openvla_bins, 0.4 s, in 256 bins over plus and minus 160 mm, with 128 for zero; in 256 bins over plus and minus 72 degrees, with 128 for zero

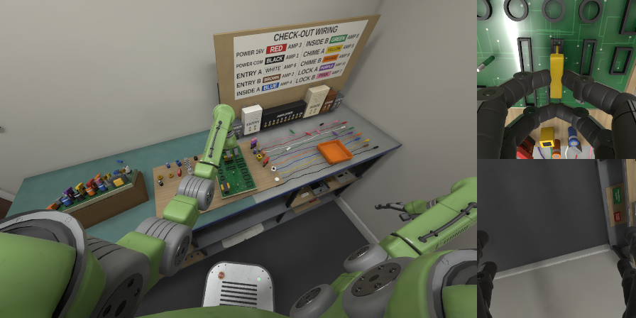R 565 240 567, 0 62 79, -12 -78 61, 126, tips 18 -74 147, 18 74 147, -18 74 147, -18 -74 147. L -35 -22 817, 9 59 80, -30 -75 59, 5, tips 18 10 145, 18 -11 145, -18 -5 143, -18 5 143. Base. Camera 721, 0 -62 -79

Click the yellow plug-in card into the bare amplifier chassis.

128 128 128 128 128 128 255 128 128 128 128 128 128 128 128 128 128 128 128 128 135 137 128 128 128 0 128 128 128 128 128 128 128 128 128 128 128 128 128 128 128
